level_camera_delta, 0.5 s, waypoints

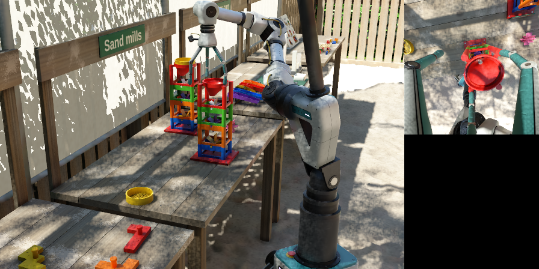R 23 539 2172, 0 100 0, 87 0 50, 154, tips 0 -83 199, 72 41 200, -72 42 199. Base. Camera 903, 0 34 94, 100 0 0

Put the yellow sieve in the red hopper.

R473463478500499500487t500508500i493497501m507496501 B500500500
